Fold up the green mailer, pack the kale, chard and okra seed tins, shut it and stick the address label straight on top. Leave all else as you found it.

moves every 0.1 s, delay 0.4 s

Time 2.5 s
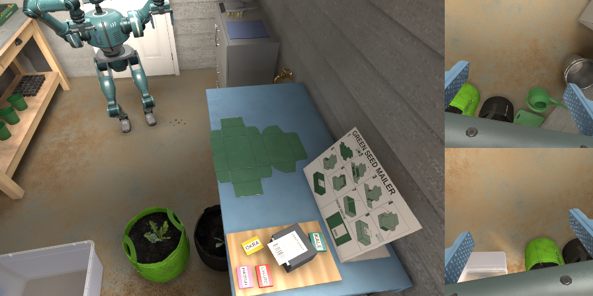C549 R302687611501600500593499536110e232647633 L407680654501600500593499537110e400650725

hold
R500498500 L500498500
R500494500e500494500 L500494500e500494500
R500488500e500488500 L500489500e500488500
R500483500e500483500 L500483500e500483500
R500479500e500481500 L500478500e499480499
R500476500e501479501 L500475500e499478499
R500476500e501479501 L500476500e499479499
R500479500e500480500 L500479500e500480500
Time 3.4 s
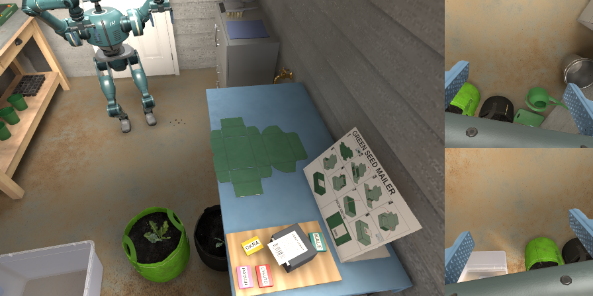C549 R302684611501600500593499536110e232644633 L407677654501600500593499537110e399648725

R500480500e500480500 L500480500e500480500
R500482500e500480500 L500482500e500480501
R500481500e500481500 L500481500e500480500
R500481500e500480499 L500481500e500480500
R500481500e500480500 L500481500e501480500
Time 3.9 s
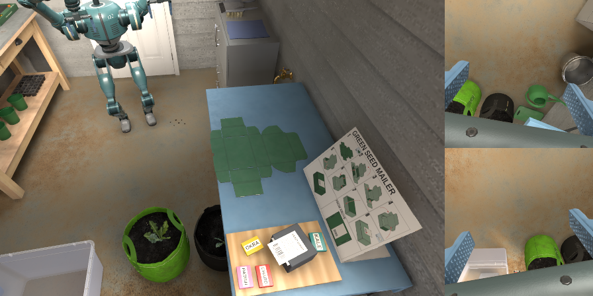C549 R302670611501600500593499536110e232633633 L407664654501600500593499537110e399637725

R500480500e500480500 L500480500e500480500
R500479500e500480500 L500479500e500480500
R500480500e500480500 L500480500e500480500
R500481500e500480500 L500481500e500480500
R500481500e500480500 L500481500e500480500
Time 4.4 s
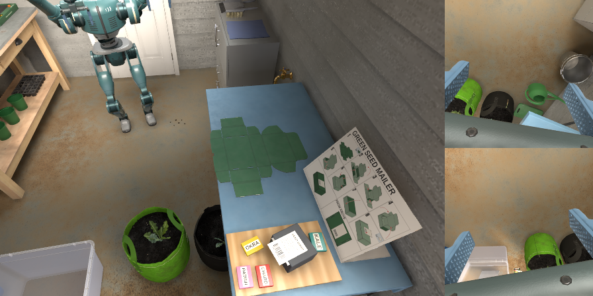C549 R302660611501600500593499536110e232622633 L407653654501600500593499537110e399625725

R500480500e500480500 L500480500e500480500
R500479500e500480500 L500480500e500480500
R500481500e500480500 L500481500e501480500
R500485500e499481499 L500485500e502481501
R500491500e498485499 L500490500e502486502
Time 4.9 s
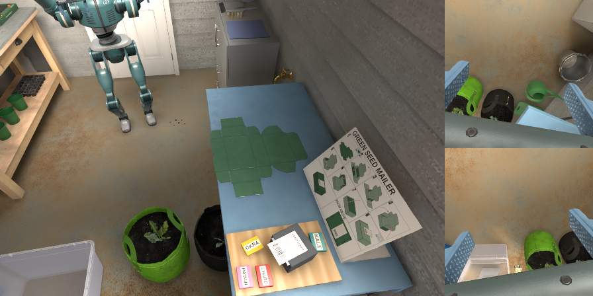C549 R302649611501600500593499536110e232611633 L407642654501600500593499537110e399614725

R500496500
hold
hold
R500499500
hold
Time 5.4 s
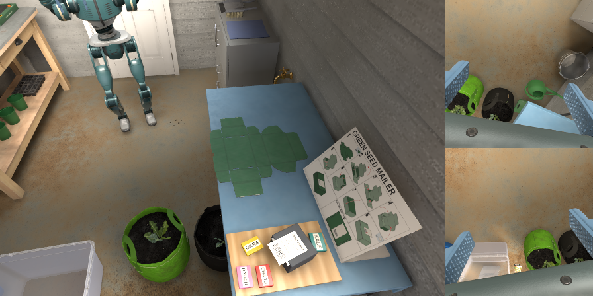C549 R302641611501600500593500536110e232601633 L407634655501600500593499537110e400604725

hold
L501500501
L504501503499498500500
L508503505498495500500
L512505508496493499500
L515507510495492499500
R500500500 L518510512494490500500e507510521
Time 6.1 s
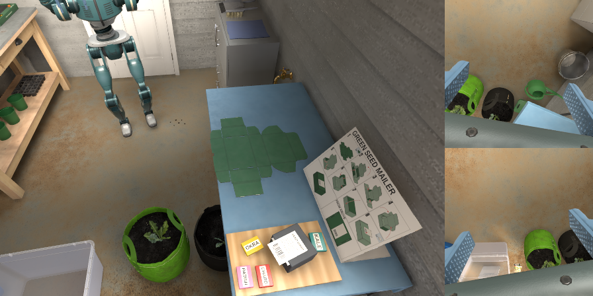C549 R302641611501600500593499536110e232601633 L407634655501600500593499537110e400604726

L520513514493488501500e508513525
L520517514492487501500e510518527
L519521513492487501500e511524527
L517525510491487502500e512528526
L513528506489487504500e513533525
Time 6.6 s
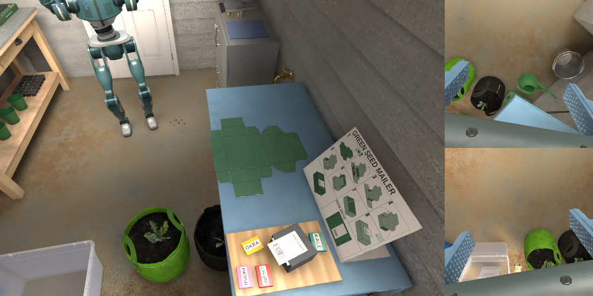C549 R302641611501600500593499536110e232601633 L414638659502600492587502549110e403608734

L508532501488488505500e514538523
L502534495489490506500e514542517
L495536489489491508500e514545510
L487538483490493510500
L479539478491496512500e514551496
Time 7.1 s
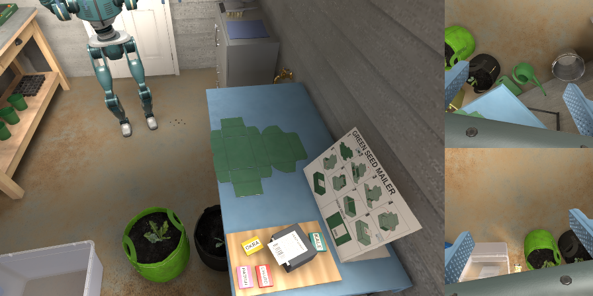C549 R302641611501600500593499536110e232601633 L425652666502596473570518569110e409623749

L473539475494499513500e515551485
L467540472498502513500e514551475
L462539472502505513500e511545467
L457538472505507511500e507539462
L452533473506510508500e504533455
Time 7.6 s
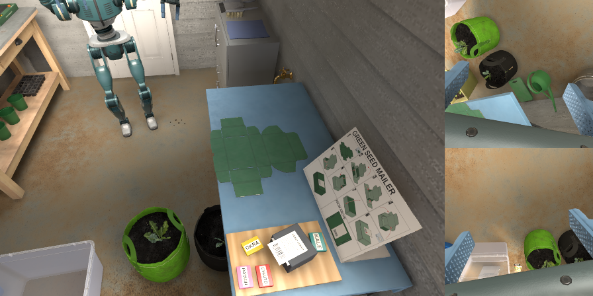C549 R302641611501600500593499536110e232601633 L419673657489588455554543572110e417648753

L447530475507512506500e501525451
L447525477508512502500e499517450
L446521480508513499500e496511448
L447517484507514496500e493505449
L449515487507514494500e490500449
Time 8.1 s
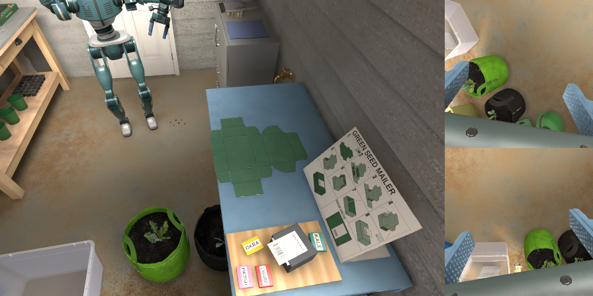C549 R302641611501600500593499536110e232600633 L399692643468587462553550569110e422672733

L454512491506514492500e488494452
L460510494505513490500e488490458
L466509496504511489500e486489461
L471508497503510488500e485485464
L476507499502509488500e485485469
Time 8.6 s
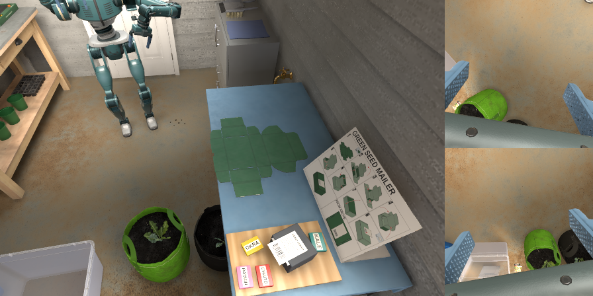C549 R302641611501600500593499536110e232600633 L367704632465593487572536559110e419677705

L482506500501508489500e485487474
L486505500501507490500e488485479
L490504500500506491500e488488482
L493502500500504493500e492491488
L495501500500503495500e492492490
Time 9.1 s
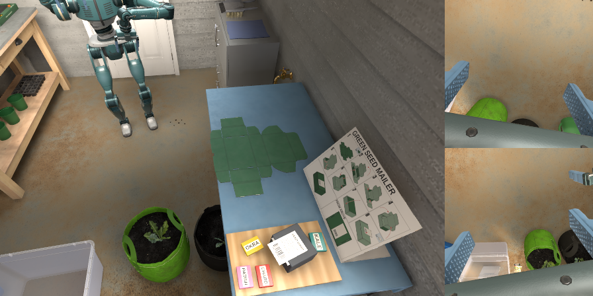C549 R302641611501600500593499536110e232600633 L352709630483599498587516546110e411670683

L498501500500502496500e494495493
L499501500
hold
hold
hold
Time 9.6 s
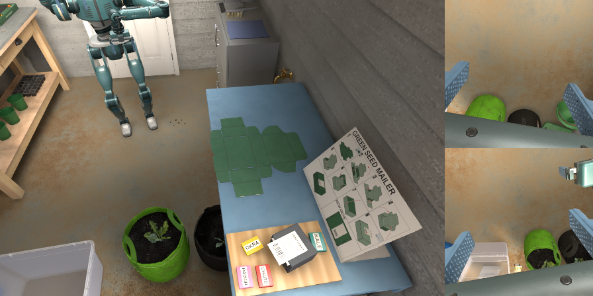C549 R302641611501600500593499536110e232601633 L346710630498600500593501537110e406664675

hold
R502501499500501498500
R505502496500503496500
R508503494501505493500
R512504493502507491500e494508491
R516505493503508489500
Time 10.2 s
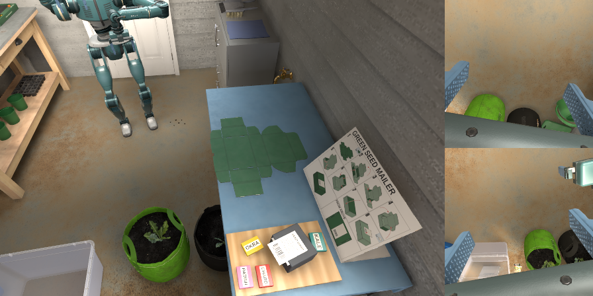C549 R302641611501600500593499536110e232601633 L346711630500600500593500536110e405664674

R520508495505510487500
R525510499509512486500
R531512502513514485500
R535513505516516484500e502513488
R538513506520518484500e503513488
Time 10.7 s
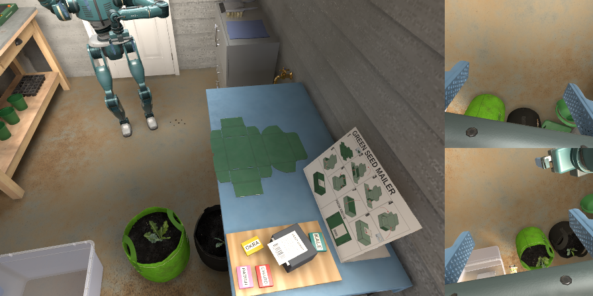C549 R309643607517598503595482524110e230604629 L346711630500600500593500536110e405663674

R539511505523521484500e504515487
R541509502526524484500e504517486
R541508498530526485500e504519485
R540507492532528485500e504520485
R537507486535531486500e504522486
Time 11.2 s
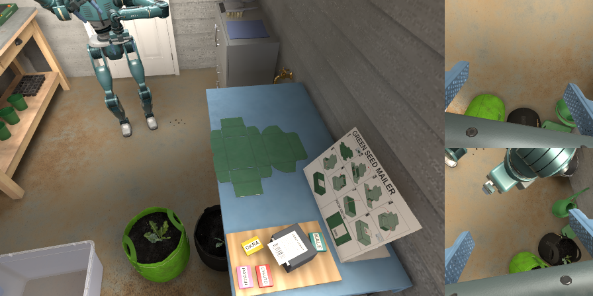C549 R327650609548586520588455486110e230610623 L346711630500600500593500536110e405664674

R534509479538534488500
R529513470540535489500
R523518463541536490500
R516526456543538491500
R508536453544539493500
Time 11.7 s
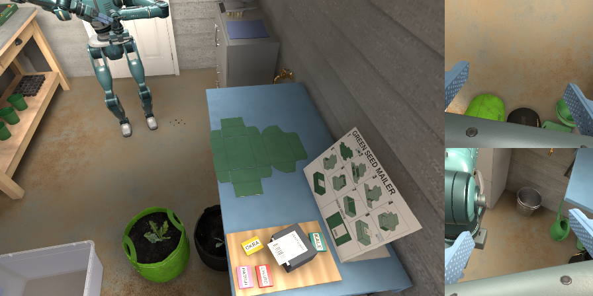C549 R349654605581552527549465420110e233621615 L346711630500600500593500536110e405664674

R501545452545540494500
R496548458546541494500
R496542471549540493500
R496529481548538490500
R492518483545538489500e502521496
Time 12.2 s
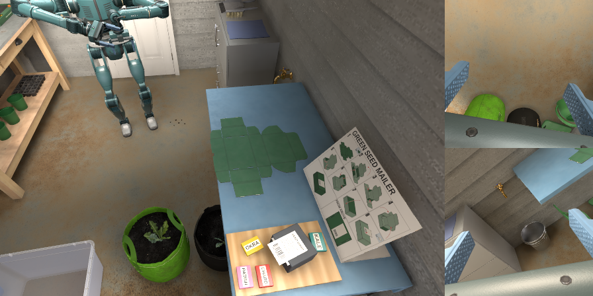C549 R358669582596528493482538409110e235635608 L346711630500600500593500536110e405664674

R485516485541536490500e501522496
R480519489538534493500e498517498
R477522494535532496500e501518498
R474523497531529499500e498516499
R471523497527527501500e500517499
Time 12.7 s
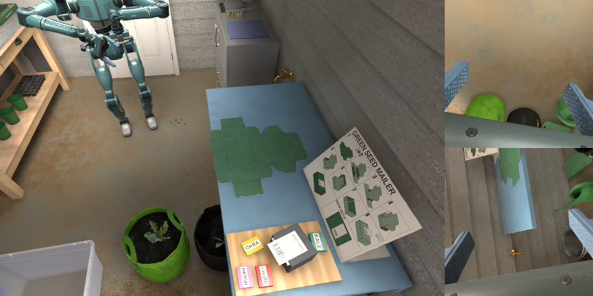C549 R354686568580538454457591500110e238648605 L346711630500600500593500536110e405664674

R469524497524525504500e499518499
R469521499521522506500e498514500
R470521503519519506500e499512500
R472518506517517506500e499511500
R474515508516515506500e498513501
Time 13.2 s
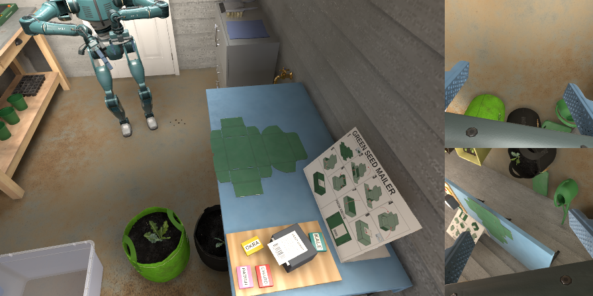C549 R342697566555564446481573566110e237658604 L346711630500600500593500536110e405664674

R478512509514512506500e499511501
R481510509512510505500e498508501
R485509508510508504500e498509501
R488505506508506504500
R491504506505504503500
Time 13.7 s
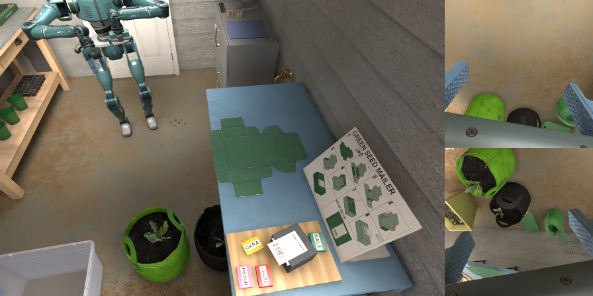C549 R326708568529586458503543590110e236665604 L346711630500600500593500536110e405664674

R495503504503502502500
R498501501502501501500
R500500500
hold
R500500500
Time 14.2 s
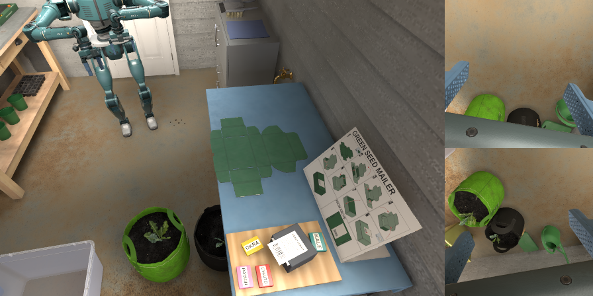C549 R318712573517594471514527595110e235668605 L346711630500600500593500536110e405663674

hold
B502500501
B506499503
B511498506
B516497508
B521496511
B526495514
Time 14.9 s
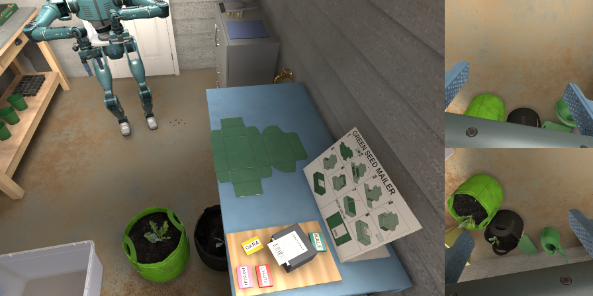C549 R318712572517595472514526596110e236668604 L346711629500600500593500536110e405663674

B531494516
B535493518
B539493521
B544492523
B548492525
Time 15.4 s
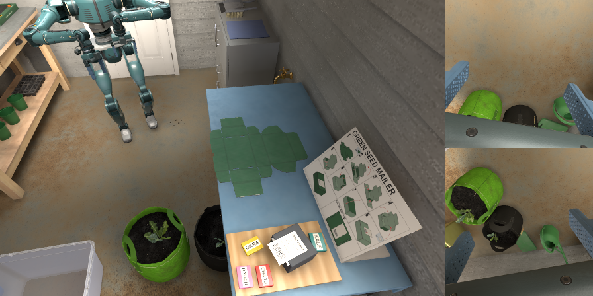C549 R326712563518595473510526596110e242668593 L352711621500600500592500540110e409663669

B552491527
B555491529
B559490531
B562490533
B564489534
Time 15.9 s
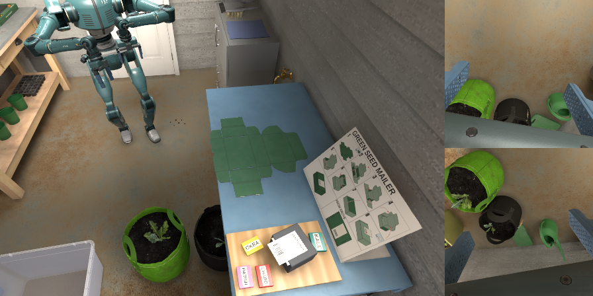C549 R344712543520595475502526597110e257668567 L365711603500600500588500548110e417663656

B566489535
B567489535
B570489537
B571488537
B572488538
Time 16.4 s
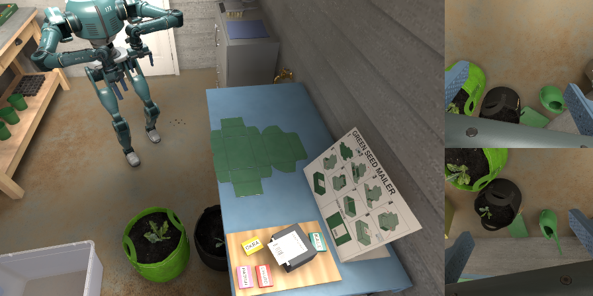C549 R374712518523595477490526596110e283668532 L387711580500600500581500559110e431663640

B572488538
B572488538
B572488538
B572489538
B571489537
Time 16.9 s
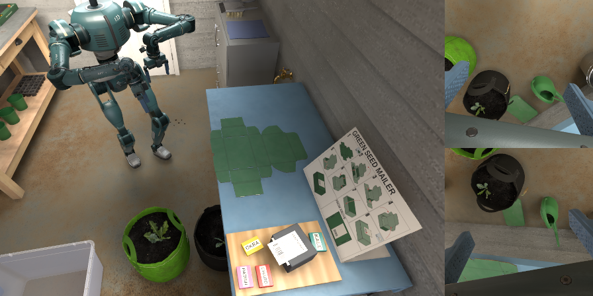C549 R407712496526595480477526594110e319668495 L412711559500600500573500568110e450663623

B569489536
B567489535
B565489534
B563489533
B560490532
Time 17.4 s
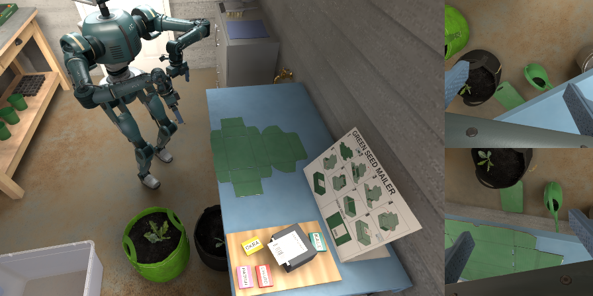C549 R452712475529595485463526589110e361668463 L447711538500600500561500579110e472663608

B557490530
B553491528
B549491526
B546492524
B542493522
